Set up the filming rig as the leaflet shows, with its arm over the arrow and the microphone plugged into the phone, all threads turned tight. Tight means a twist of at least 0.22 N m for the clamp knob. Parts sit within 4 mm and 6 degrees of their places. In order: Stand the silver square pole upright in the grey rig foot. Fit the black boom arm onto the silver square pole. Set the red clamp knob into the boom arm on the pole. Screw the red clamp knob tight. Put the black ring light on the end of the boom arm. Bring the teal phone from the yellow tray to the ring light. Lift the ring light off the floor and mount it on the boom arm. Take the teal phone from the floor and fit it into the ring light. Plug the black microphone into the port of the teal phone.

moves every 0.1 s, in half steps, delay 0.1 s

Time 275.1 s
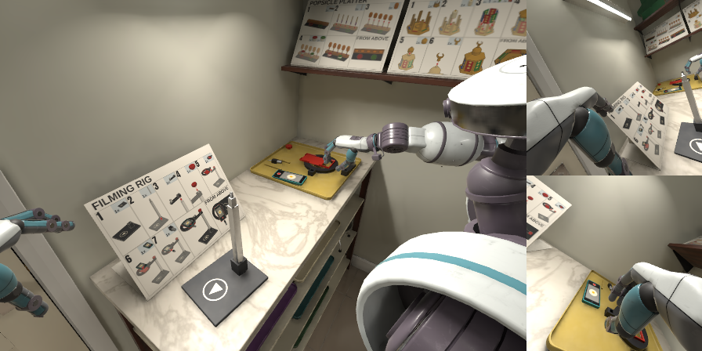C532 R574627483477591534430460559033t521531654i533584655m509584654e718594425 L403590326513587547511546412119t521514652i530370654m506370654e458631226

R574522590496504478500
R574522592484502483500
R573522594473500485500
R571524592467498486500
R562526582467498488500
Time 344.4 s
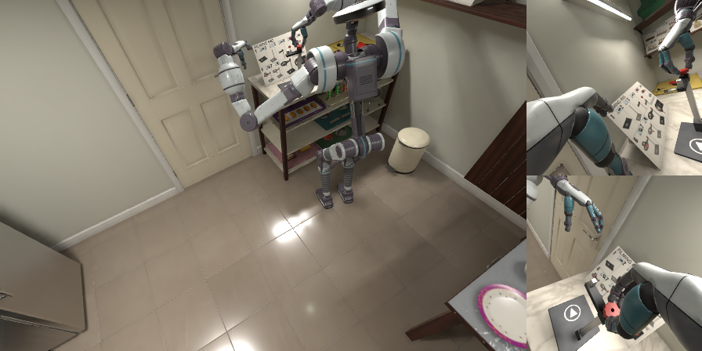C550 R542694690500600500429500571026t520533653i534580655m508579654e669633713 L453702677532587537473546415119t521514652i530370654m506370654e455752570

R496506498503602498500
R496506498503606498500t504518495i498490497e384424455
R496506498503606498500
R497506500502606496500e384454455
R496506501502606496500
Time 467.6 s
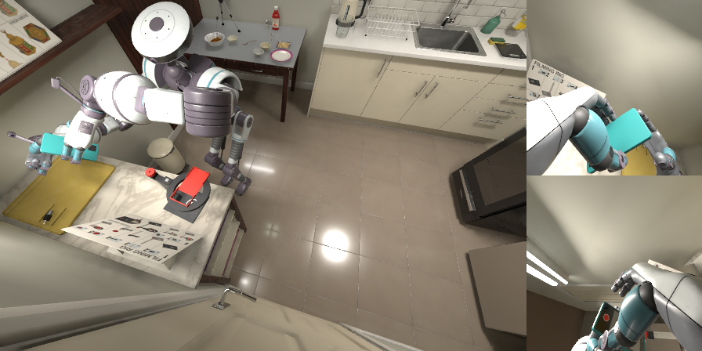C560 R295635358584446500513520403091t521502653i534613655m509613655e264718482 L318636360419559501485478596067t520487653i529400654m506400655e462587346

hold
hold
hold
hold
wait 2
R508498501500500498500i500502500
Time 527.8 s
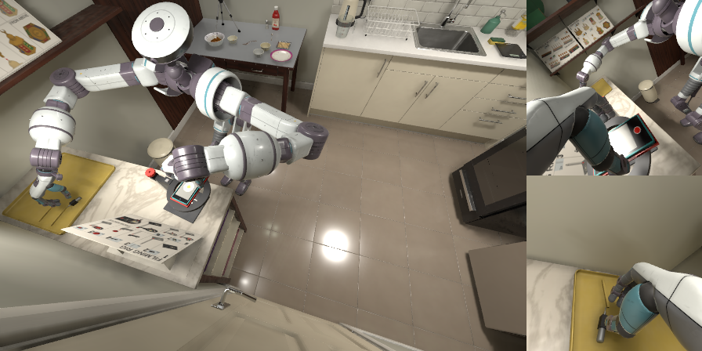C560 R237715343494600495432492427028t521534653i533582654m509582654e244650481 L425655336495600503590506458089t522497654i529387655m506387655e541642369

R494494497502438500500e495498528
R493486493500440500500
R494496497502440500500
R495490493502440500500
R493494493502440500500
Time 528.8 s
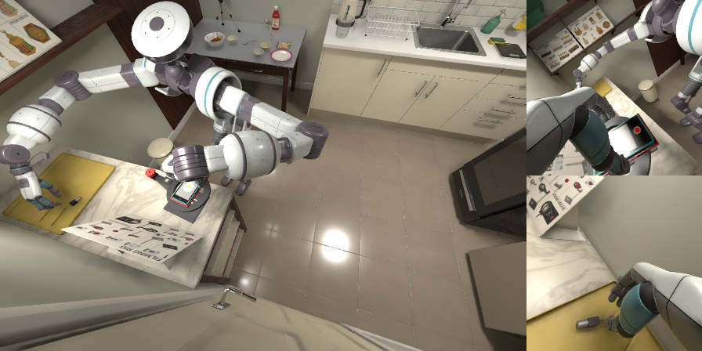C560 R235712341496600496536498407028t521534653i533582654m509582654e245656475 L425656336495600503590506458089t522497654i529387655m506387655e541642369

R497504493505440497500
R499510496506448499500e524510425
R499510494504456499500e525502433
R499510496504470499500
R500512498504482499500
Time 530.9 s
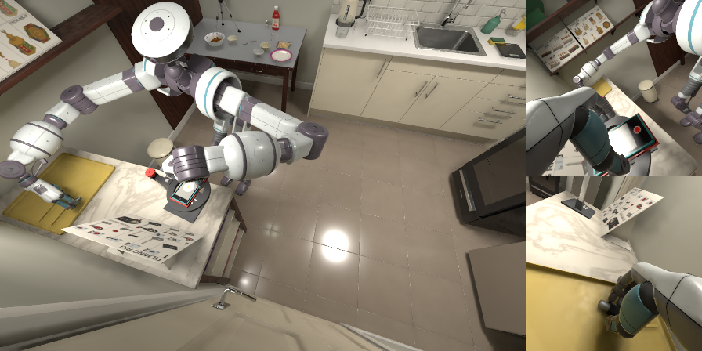C560 R238730346499600500576501435028t521534653i533582654m509582654e249666465 L425656336495600503590506458089t522497654i529387655m506387655e541642369

hold
Rt500501500i500499500m500498500
Rt500505500i500496500m500495500
hold
R500506500t500505500i500496500m500495500
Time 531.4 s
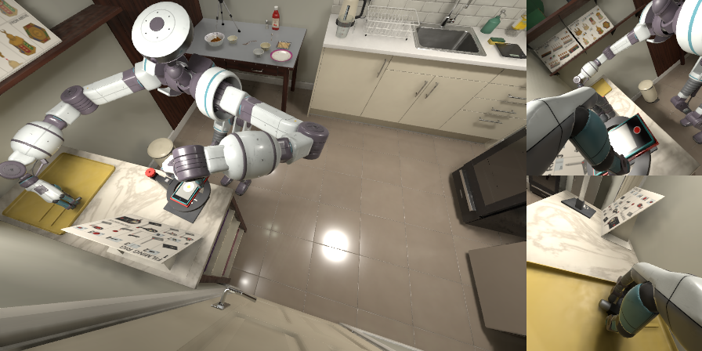C560 R238729346499600500576501435023t521536654i533579654m509578655e249666465 L425656336495600503590506458089t522497654i529387655m506387655e541642369

Rt500506500i500496500m500495500
Ri500496500m500495500
Rt500507499i500496500m500495500
Rt500509499i500496500m500495500
Rt500504499i500498500m500499500
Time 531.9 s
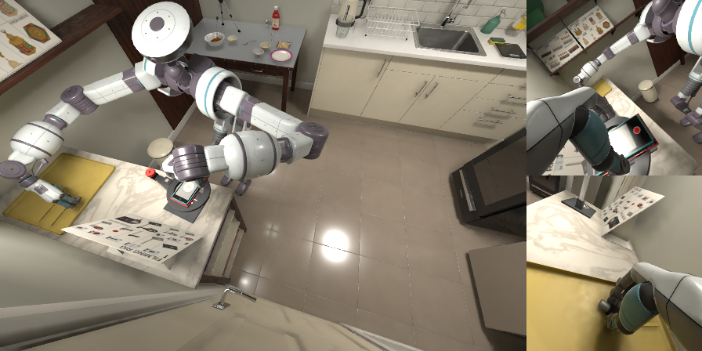C560 R238729346498600500576501435016t521537654i534574655m509572655e249666465 L425656336495600503590506458089t522497654i529387655m506387655e541642369

Rt501516495i499496498m500495497
Rt503528490i498490496m499490494
Rt504537485i498486494m499485492
R502504498t504535487
R502498498
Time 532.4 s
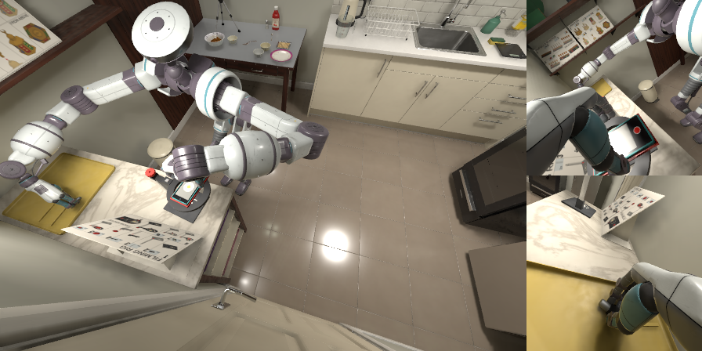C560 R238730346499600500576501435012t521540653i534573654m510571654e249666465 L425656336495600503590506458089t522497654i529387655m506387655e541642369

R502490498i497486495
R500474500
R498462500
R500460500
R500468500
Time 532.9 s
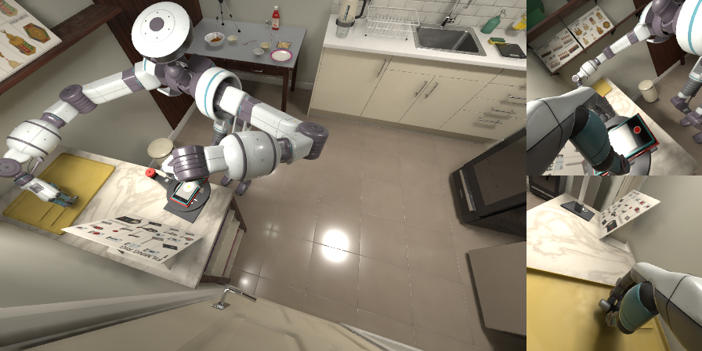C560 R238723346499600500576501435012t522541653i534574654m510572654e248664465 L425656336495600503590506458089t522497654i529387655m506387655e541642369

R500480500
R500492500
hold
hold
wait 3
R506486501497500504500e496488513 L502502498500500498500
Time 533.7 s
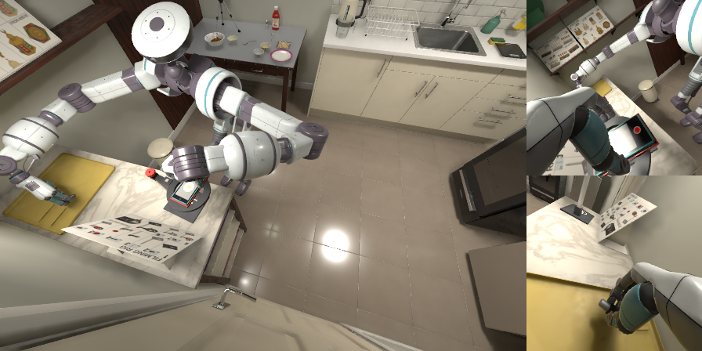C560 R238720346499600500576501435012t522541653i534574654m510572654e248663465 L425656336495600503590506458089t522497654i529387655m506387655e541642369

R516470503493498507500e490478525 L502506498
R529448507486496512500 L504512499
R540438513481494515500 L504518499500498498500
R554424515477494517500 L504520499
R566420519475494518500e484472574 L502520498
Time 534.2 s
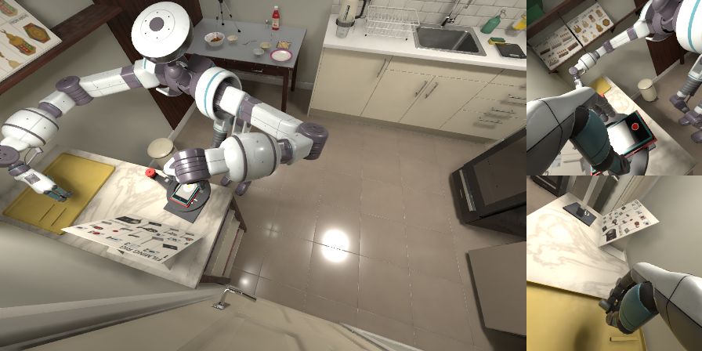C560 R246707348488598487578501438012t522541653i534574654m510572654e244657478 L426659335497600504591505458089t522497654i529387655m506387655e541643370

R574420520475494516500e487468569 L502518498498500500500
R580424521478494513500e491470557 L500516498t500499500i500501500m500502500
R586432522480494511500 L500512500t500496500i500504500m500504500
R588434522483494507500 L500506500t500494500m500502500
R590440523487494504500 L500502500t500501500i501500500
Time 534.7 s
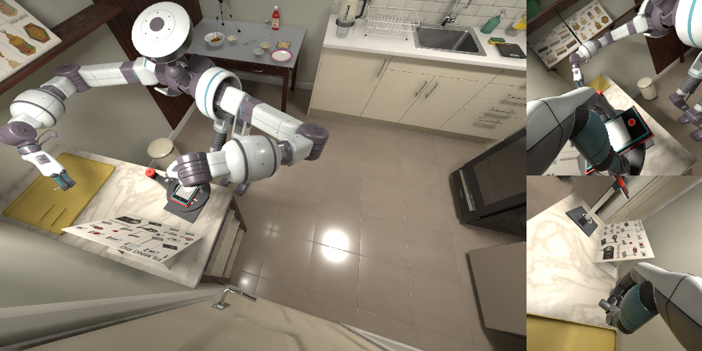C560 R267687353476591466581500442012t522541653i534574654m510572654e242650493 L427663335497600503591504458083t522493654i529390655m506390655e542645370

R593444523491494503500e499478518 Lt500499500i500502500m500503500
R594446521494496499500e501472508 Lt500496500i500505500m500505500
R596448522497496495500e502472498 Lt500491500i500509500m500506500
R596452522499494496500 Lt500491500i500505500m500505500
R598454522501494494500 Lt500497500i500499500m500500499
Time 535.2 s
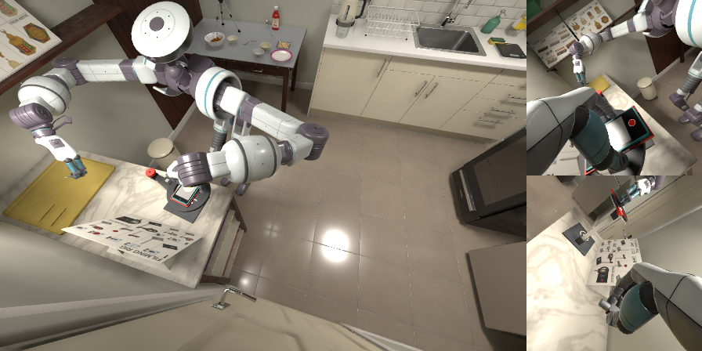C560 R292673359478589461583497445012t522541653i534574654m510572654e242643495 L426663335497600503591504458071t522487654i530395655m506395655e542645370

R600456520501496494500 Lt500502500m500499500
R602458521499496494500e503476482 Lt500490499i500508499m500505499
R602460521499494494500e506470477 Lt501477497i500518499m500510499
R602462523501494494500 Lt502468494i500523497m500513498
R602464521499496494500 Lt502471495i500521498
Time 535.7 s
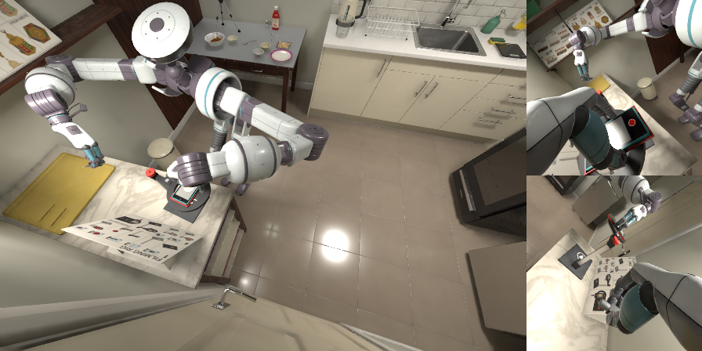C560 R319662365483590460585493448012t522541653i534574654m510572654e243636489 L426663335497600503591504458067t522484653i530396654m506396654e542645370

R602470521499496492500 Lt502472495m500513498
R604468519499496492500e510472461 Lt501475496i499519498m500512498
R604470519499494492500e513468458 Lt501478497i499517499m500511499
R606474519499494494500e516464454 Lt501481498i500515499m500509499
R606474519499494492500 Lt501483498i500514499
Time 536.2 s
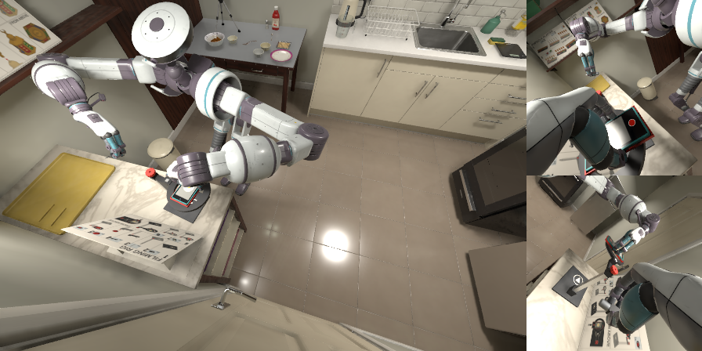C560 R347654370490590458587487452012t522541653i534574654m510572654e247628478 L426663335497600503591504458067t522484653i530396654m506396655e542645370

R607478517499496492500 Lt501484498i500513499m500508499
R607480515499496492500
R607480515499494492500e528466438 Lt501485498
R607482513499494492500e535462435
R610486512501494492500e538464429
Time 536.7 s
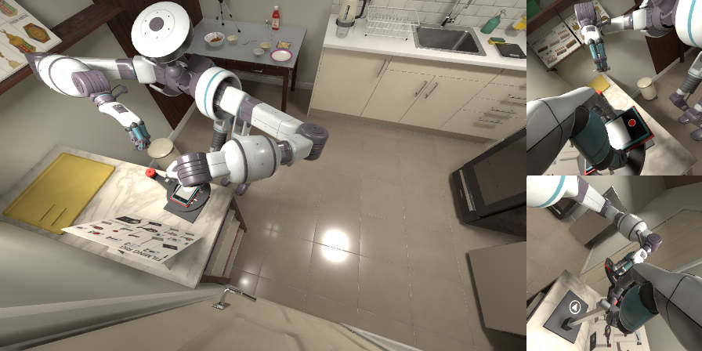C560 R375649375498591458587481455012t522541653i534574654m510572654e254619461 L426663335497600503591504458068t522484653i530396654m506396654e542645370

R610490510501494492500e545470422 Lt501483498
R610492508505494493500e552468419
R611494504509494495500e561464415
R611498500512496498500e571462410 L502500498
R610504494516496499500e582464410
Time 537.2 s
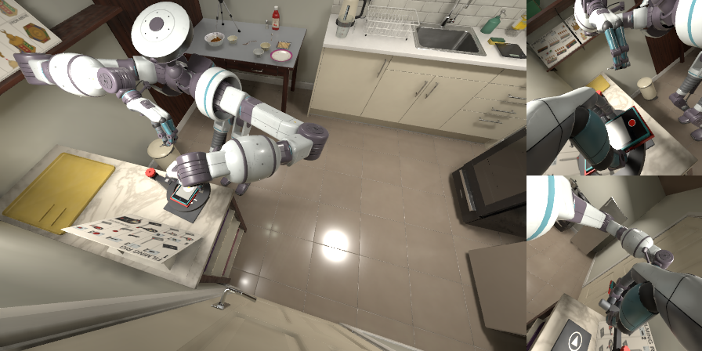C560 R405647377503593464588481457012t522541653i534574654m510572654e270609439 L426663335497600503591504458068t522484653i530396654m506396654e542645370

R609512487520494501500
R607520479521494506500
R599530467523494510500
R588538460524494512500e603498416
R568542454524494512500e589510429
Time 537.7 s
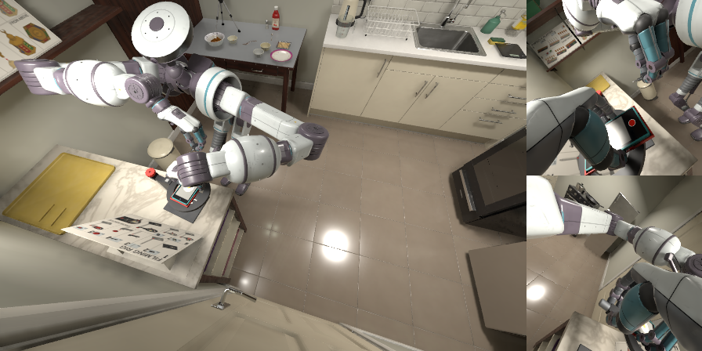C560 R431654371498599485591496459012t522541653i534574654m510572654e297605415 L426663335497600503591504458068t522484653i530396654m506396655e542645370

R548542455520496511500e572520443
R528534464513496508500e547522461
R514524476507498505500e528512478
R506512489
R503504496
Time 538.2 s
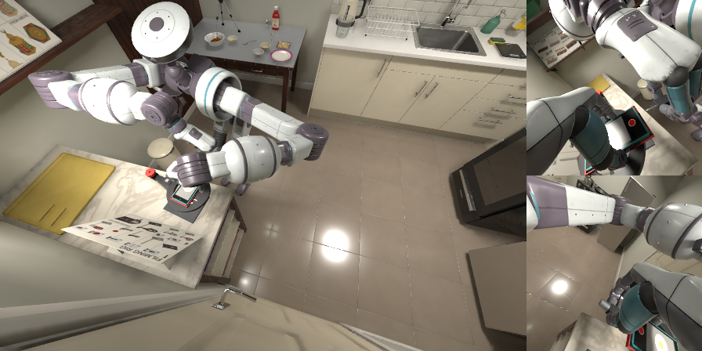C560 R438662364491600497592508462012t522541653i534574654m510572654e310608405 L426663335497600503591504458068t522484653i530396654m506396655e542645370

hold
hold
hold
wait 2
R498500498500498498500
R497500493503496496500
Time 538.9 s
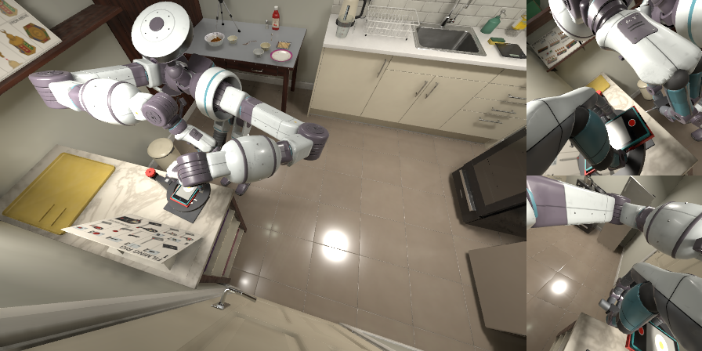C560 R438662364491600496592507462012t522541653i534574654m510572654e309609405 L426663335497600503591504458068t522484653i530396654m506396655e542645370

R496502489503494494500
R494504487503492492500
R494504487505492493500
R494504487505492493500
R496502489
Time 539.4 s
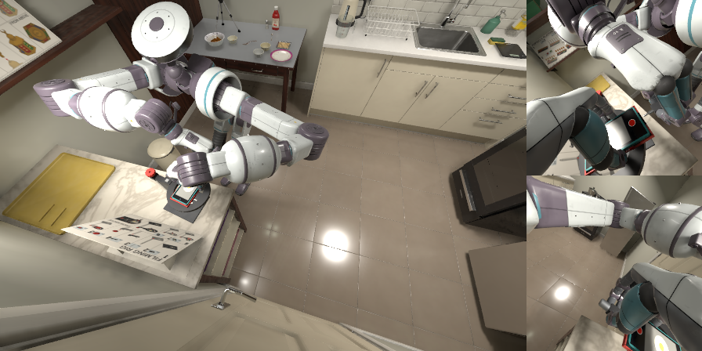C560 R437662361497600500595502469012t522541653i534574654m510572654e306618404 L426663335497600503591504458068t522484653i530396654m506396655e542645370

Rt503532487m498484492
R500498498500500500500
hold
hold
hold
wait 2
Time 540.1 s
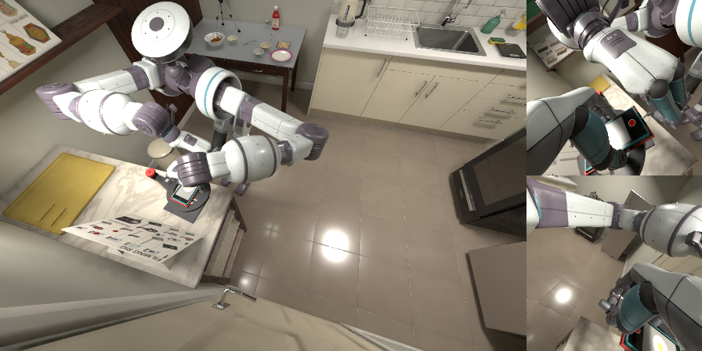C560 R436662360498600500595502469012t522541653i534574654m510572654e306619403 L426663335497600503591504458068t522484653i530396654m506396655e542645370

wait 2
R500502500
R498502498
R497502495502500500500
R497500491
R498500489
R497500491
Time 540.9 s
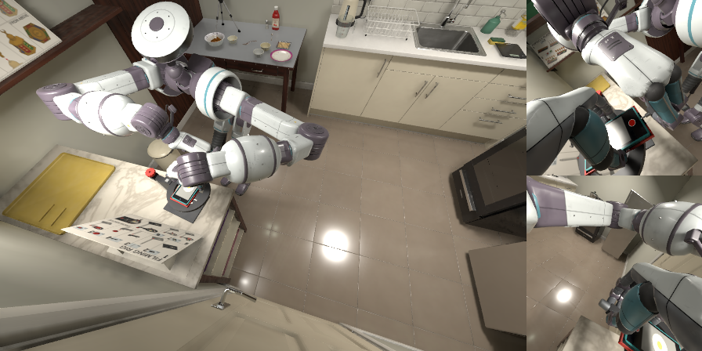C560 R436663359498600501595502469012t522541653i534574654m510572654e306620403 L426663335497600503591504458068t522484653i530396654m506396655e542645370

hold
hold
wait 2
R499500496 L502500500
R497500493
R496500489 L504500503
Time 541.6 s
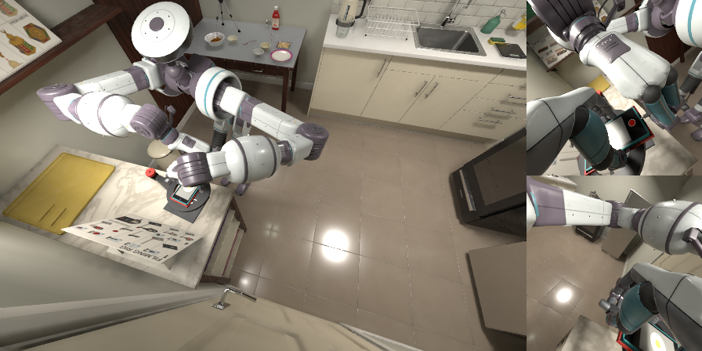C560 R435663358498600501595502469012t522541653i534574654m510572654e306620403 L426663335497600503591504458068t522484653i530396654m505396655e542645370

R496500487 L504500503
R494500487e498498502 L504500503
R492500485 L505500505
R491500482 L505500507
R491502482 Lt505484499m502509499
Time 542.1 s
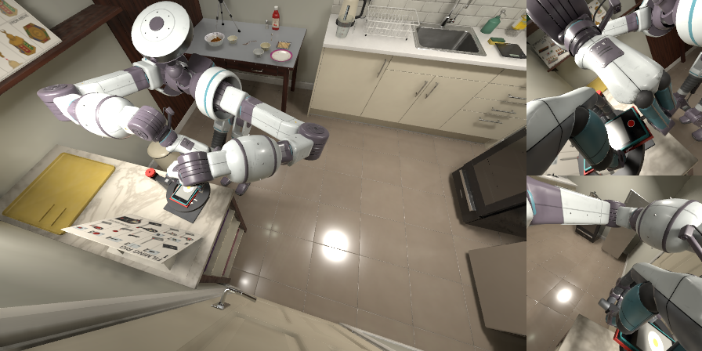C560 R435663356498600501595502470012t523541653i534575655m511572654e306621403 L426663335496600502591504459068t518484653i529396654m505396655e542645371

R492500487
R495500493t502533487m497485493 Lt508484499
R496500497 L504500503
R500500502 L502500500
R501500506 L500500498
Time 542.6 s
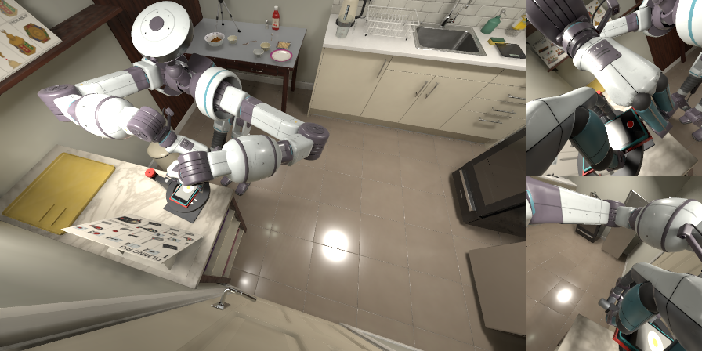C560 R434663356498600501595502470012t523542653i534575655m509572654e306621403 L426663335496600502591504459068t519484653i529396654m506396655e542645371

R505502509 L501500496
R505500507 L501500496
hold
R503500505 L501500496
hold
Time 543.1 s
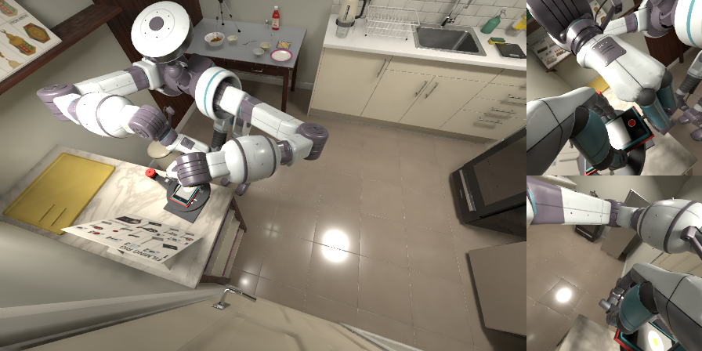C560 R435663357498600501595502469012t521541653i533574654m509572654e306620403 L426663335497600503590504458068t523485653i531397654m507397655e542645370

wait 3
R502500500
R501500496t503525491i498489496m499488495 L502500498t501487499i499509500m499506499
Rt501509498i499496499m500496499 Lt501496500i500503500m500502500
Rt500499500i500501500m500501500 Lt501500500i500499500m501500500
Lt501501500m501500500
Ri500501500 Lt501501500m500499500
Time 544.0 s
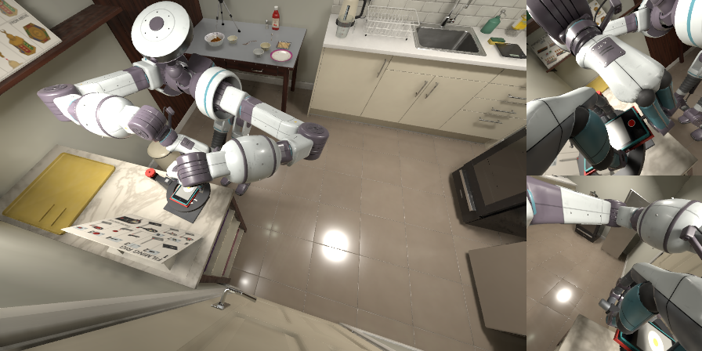C560 R435663357498600501595502469015t522539654i533576655m509573655e306621403 L426663335497600503591504458070t522486653i531395654m507395655e542645370

Rt500500499m500501500 Lt501501500i500499500
Rt500498500i500503500m500503500 Lt501503500i500498500m500498500
Rt500494500i500507500m500508500 Lt500508500i500494500m499494500
Rt500491500i500510500m500511500 Lt499510500i499491500m499490499
Rt500493500i500507500 Li499494500m499493500
Rt500497500i500502500 Lt499504500i499499500m499498500
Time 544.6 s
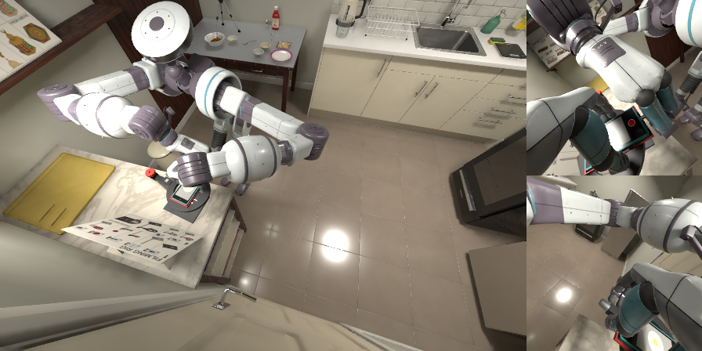C560 R435663357498600501595502469032t522532653i533584655m509583655e306621403 L426663335497600503591504458088t522494653i530387655m507386654e542645370

Lm499502500
hold
R500494500 L500492500m500501500
R500484500 L500484500
R500470502e501480506 L502470500
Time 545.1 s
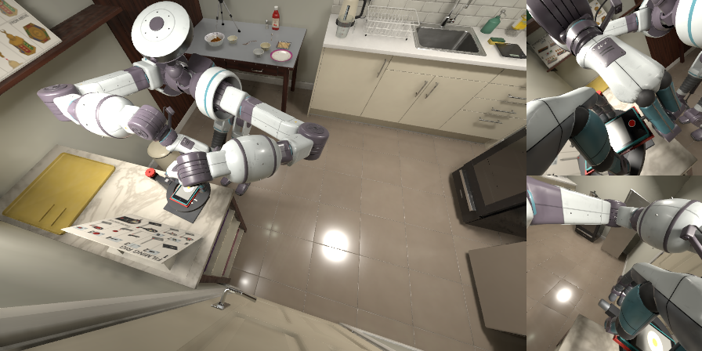C560 R435661357498600501595502469035t522530654i533585655m509586655e306620403 L426661335497600503591504458090t522497653i530387655m506387655e542644370

R497460506498500498500e496478510 L506460501500500502500
R489454516494500497500e483478517 L520456503499500506500
R479456531489500494500e463478530 L536456504500500512500
R469462552484500489500 L558462505499500518500
R461466567480500487500 L576468508498500524500
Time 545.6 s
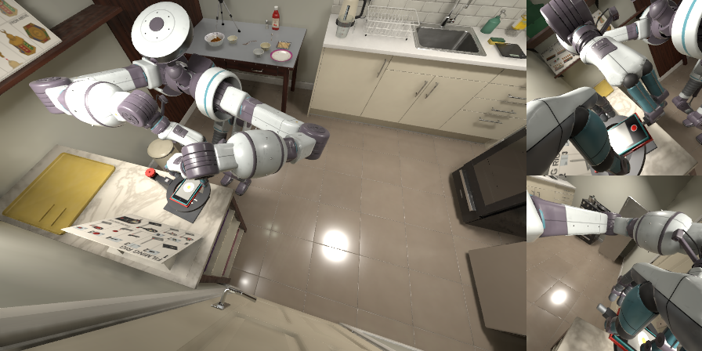C560 R431650363503600493595495469035t522531654i533585655m509586655e298614409 L434651335488599502590511458090t522497653i530387655m506387655e545650374

R455470576478500486500 L586472510497500528500
R453472577478500486500e415500571 L590472509497500528500
R454476571478500486500e419502574 L586476508498500524500
R459478562482500487500e432506566 L574480506498500522500e512560536
R470486546487500490500e451506551 L554484505499502516500
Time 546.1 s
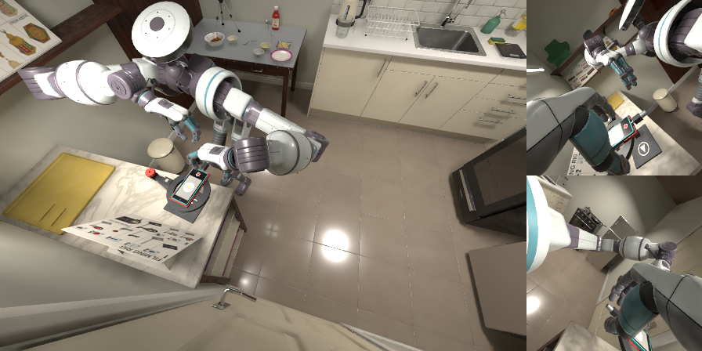C560 R420643381515595473593477472035t522530654i533585655m509586655e277615427 L454643338464593498585532458090t522497653i530387655m506387655e551672386

R481490529491500494500e471506532 L536490502500502510500
R492496513e486504514 L518496499
R497500504
hold
hold
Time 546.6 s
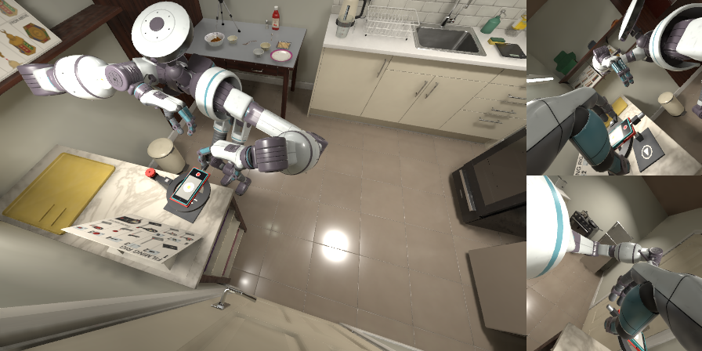C560 R417642385518593469593473473035t522531654i533585655m509586655e273615432 L459642338459591499583536457090t522497653i530387655m506387655e551676388

hold
hold
hold
hold
hold
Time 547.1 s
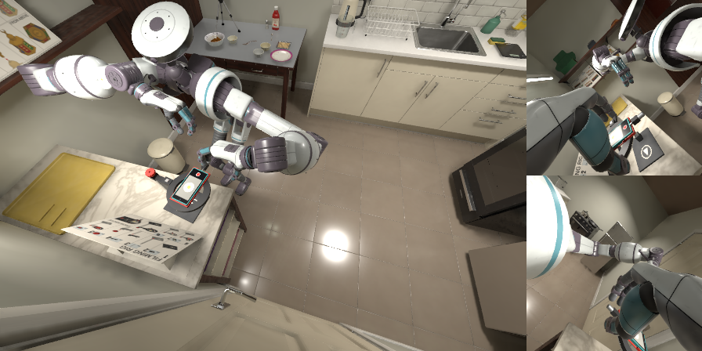C560 R417642385518593469593473473035t522531654i533585655m509586655e273615432 L459642338460592499583536457090t522497653i530387655m506387655e551675388

hold
hold
hold
hold
hold
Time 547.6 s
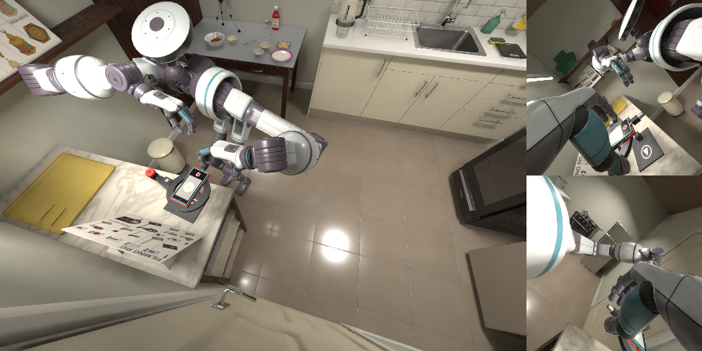C560 R417642385518593469593473473035t522531654i533585655m509586655e273615432 L459642338460592499583536457090t522497653i530387655m506387655e551675388

done
